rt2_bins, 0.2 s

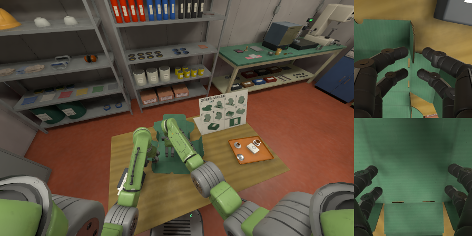R 492 57 62, -1 3 -100, -100 0 1, 101, tips 19 -58 147, 18 58 147, -18 59 147, -18 -58 147. L 392 166 110, 0 0 -100, 0 100 0, 19, tips 19 20 145, 18 -15 145, -18 -15 145, -18 15 145. Base. Camera 111 3 824, 65 1 -76, 2 -100 0

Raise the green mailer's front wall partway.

0 128 128 126 128 128 128 51 128 128 128 128 128 128 128 128 128 128 128 128 128 128 127 128 128 128 196 128 134 130 128 116 132 128 117 132 128 139 132 128 128 128
